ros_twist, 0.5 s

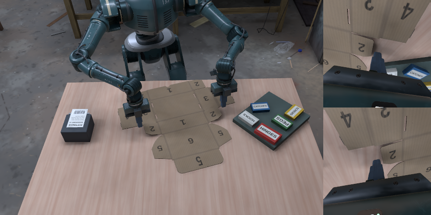R 566 -201 834, 13 0 -99, 0 100 0, 0. L 566 204 834, 14 0 -99, 0 100 0, 0. Base. Camera 1498 -275 1896, -68 13 -72, 25 96 -6

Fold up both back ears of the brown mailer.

right_twist: {linear: {x: 0.000, y: 0.019, z: -0.075}, angular: {x: 0.00, y: 0.00, z: 0.00}}
right_gripper: {position: 0.000}
left_twist: {linear: {x: 0.000, y: -0.014, z: -0.073}, angular: {x: 0.00, y: 0.00, z: 0.00}}
left_gripper: {position: 0.000}
cmd_vel: {linear: {x: 0.000, y: 0.000}, angular: {z: 0.000}}
